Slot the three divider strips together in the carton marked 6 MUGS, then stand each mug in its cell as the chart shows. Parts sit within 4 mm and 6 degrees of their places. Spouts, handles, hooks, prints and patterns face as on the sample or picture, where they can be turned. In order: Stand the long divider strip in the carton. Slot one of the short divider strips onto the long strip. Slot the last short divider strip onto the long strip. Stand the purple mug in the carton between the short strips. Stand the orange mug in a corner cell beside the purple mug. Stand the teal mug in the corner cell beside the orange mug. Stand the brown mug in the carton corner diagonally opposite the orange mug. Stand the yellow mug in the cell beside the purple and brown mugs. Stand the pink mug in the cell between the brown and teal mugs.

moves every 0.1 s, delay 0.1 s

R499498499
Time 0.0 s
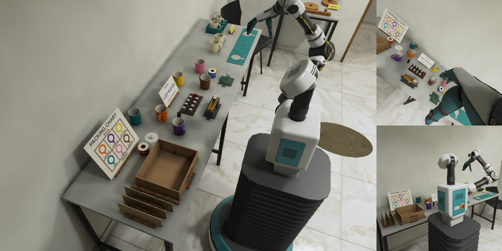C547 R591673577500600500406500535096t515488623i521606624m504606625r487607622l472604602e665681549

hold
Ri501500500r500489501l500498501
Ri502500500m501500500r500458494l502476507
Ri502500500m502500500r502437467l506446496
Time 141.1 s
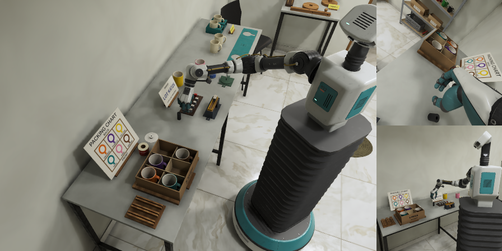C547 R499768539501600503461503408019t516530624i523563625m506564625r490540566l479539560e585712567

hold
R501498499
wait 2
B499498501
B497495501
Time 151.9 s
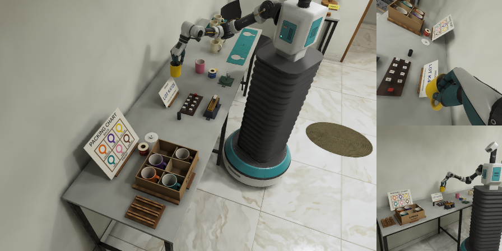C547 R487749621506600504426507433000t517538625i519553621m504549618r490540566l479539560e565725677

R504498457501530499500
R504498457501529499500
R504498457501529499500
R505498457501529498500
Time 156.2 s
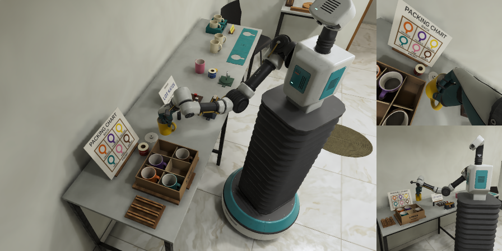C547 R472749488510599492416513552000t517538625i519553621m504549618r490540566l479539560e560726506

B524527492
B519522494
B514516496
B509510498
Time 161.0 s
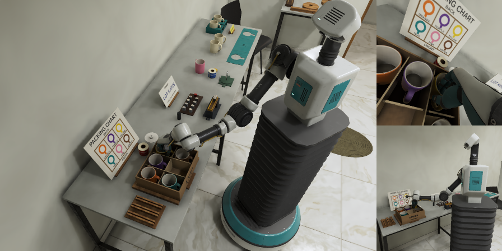C547 R470783472504600494416507554009t517531625i518557622m504555619r490540566l479539560e564734491

R503457503500496500500i503505503m501507505
R505464513500487500500i503504502
R508478525501477500500t499501500m501503502
R509490531501471500500i502502500m501502501
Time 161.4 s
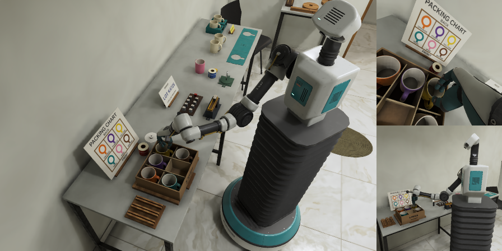C547 R470770475505600494412507547017t516529625i522562625m505561624r490540566l479539560e565735493

R509496532501469500500i501501500
R509498531500469501500
R509498530500469501500
R509498531501469501500
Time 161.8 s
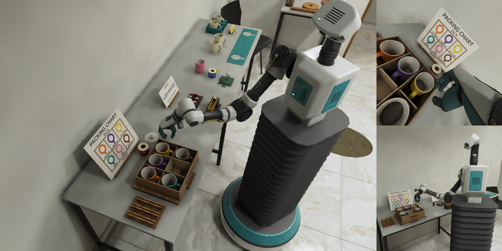C547 R474768488506600497400506506018t515530625i523563625m506563625r490540566l479539560e568742511

R509498531501469501500
R509499531500469500500
R509499532500469500500
R509498532499469500500
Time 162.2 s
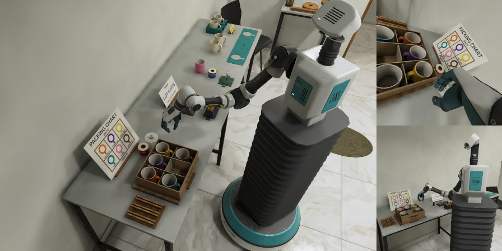C547 R477768501505600502408505462018t515530625i523563625m506563625r490540566l479539560e569742536

R509498531499469500500
R509498531499470500500
R509499531500470501500
R509499532500470501500
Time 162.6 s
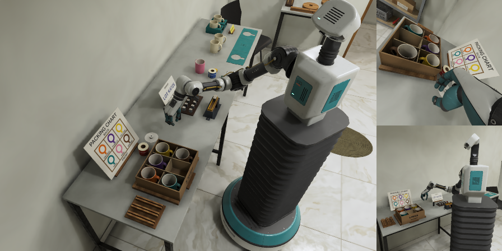C547 R481768515504600503434505425018t515530625i523563625m506563625r490540566l479539560e567731560

R508499532499470500500
R508498532499469500500
R508498530499469500500
R509498528499471500500
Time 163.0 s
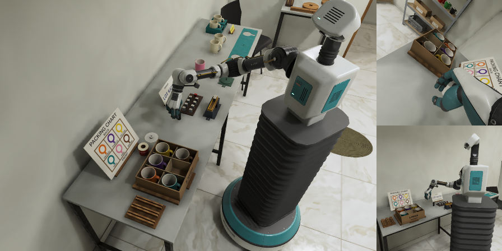C547 R484768529501600504472504404018t515530625i523563625m506563625r490540566l479539560e564719571

R508498525500475500500
R506499519500481500500
R504499512500487500500
R503498505
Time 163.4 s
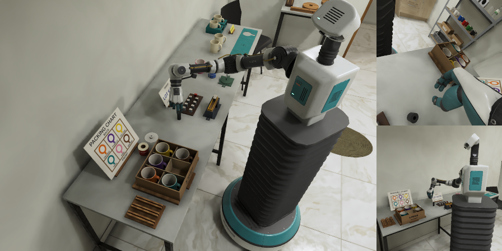C547 R487768539499600503508503400018t515530625i523563625m506563625r490540566l479539560e561716571

R502498502
hold
hold
hold
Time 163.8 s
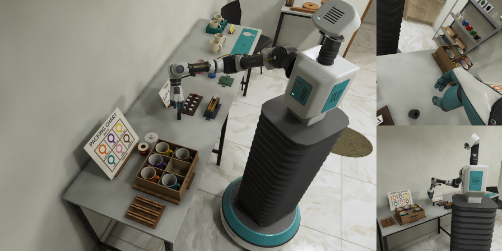C547 R487768541499600503513503401018t515530625i523563625m506563625r490540566l479539560e560715571

hold
B499498500
B496496500
B494494500
B492491500
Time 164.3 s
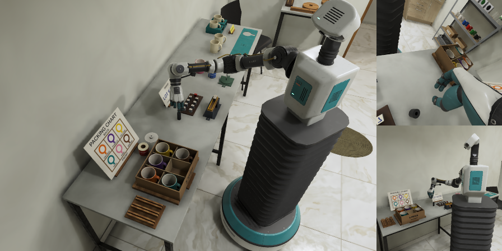C547 R487768542499600503513503401018t515530625i523563625m506563625r490540566l479539560e560715572

R502498500 B490489500
B488487500
B487485500
B485483500
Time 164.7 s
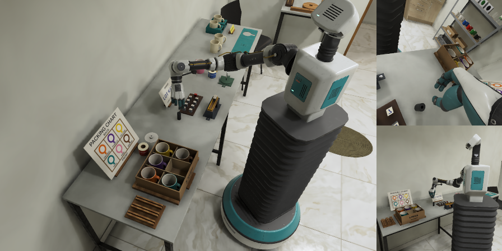C547 R489769548499600503513503401018t515530625i523563625m506563625r490540566l479539560e562715578

R501498499500499500500 B483481500
B481480500
R502498500 B480478500
B479476499
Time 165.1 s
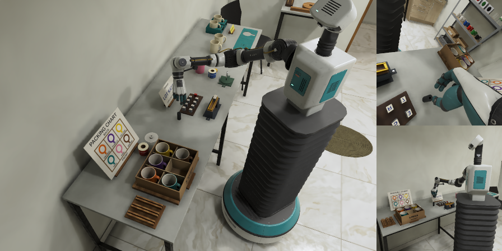C547 R491769558499600503514503401018t515530625i523563625m506563625r490540566l479539560e564716588

B477475499
B476473500
B475471500
B474471500
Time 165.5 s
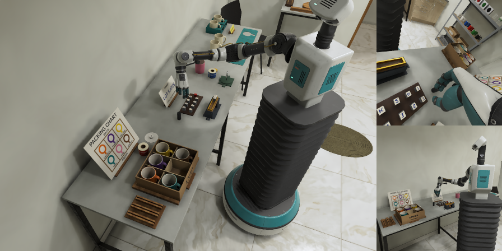C547 R495769573499600503514503401018t515530625i523563625m506563625r490540566l479539560e567715603

B472470500
B471469500
B472468500
B471467500
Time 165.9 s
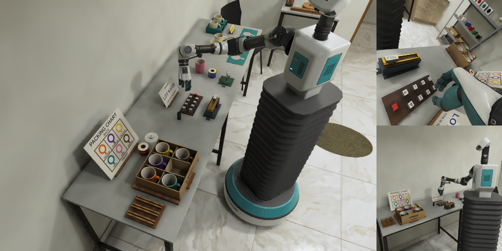C547 R499769591499600503514503401018t515530625i523563625m506563625r490540566l479539560e572715620

B470467500
B470467500
B470466500
B470467500
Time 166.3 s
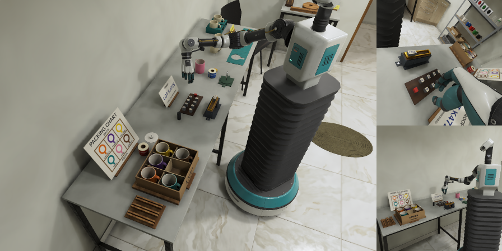C547 R503769610499600503514503401018t515530625i523563625m506563625r490540566l479539560e576715639

B469466499
B470467499
B470467500
B471468500
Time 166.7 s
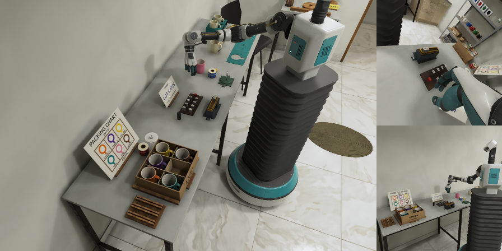C547 R508768629499600503513503401018t515530625i523563625m506563625r490540566l479539560e581715659

R501498499 B472468500
B472468500
B473470500
B474472500
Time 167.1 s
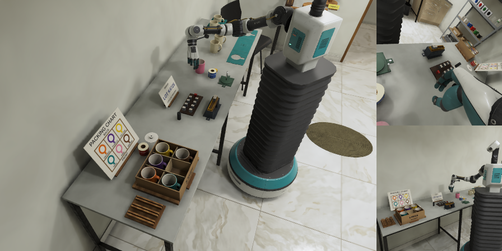C547 R513768648499600503513503401018t515530625i523563625m506563625r490540566l479539560e585715677

B475472500
B476474500
B477475500
B479477500
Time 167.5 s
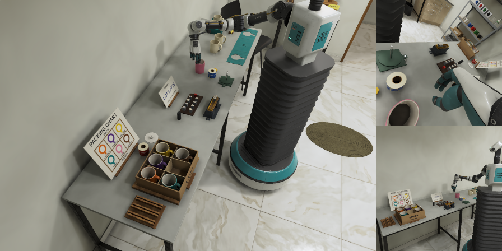C547 R517768664499600503513503401018t515530625i523563625m506563625r490540566l479539560e589715693

B481478500
B482480499
B484482499
B485483500
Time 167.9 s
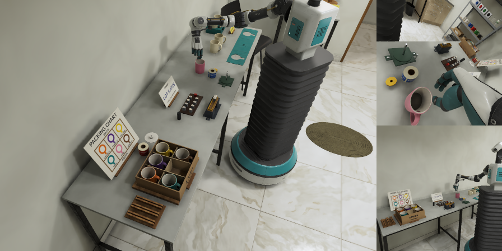C547 R520768677499600503513503401018t515530625i523563625m506563625r490540566l479539560e592715706

B487485500
B489488500
B491490500
B493492500
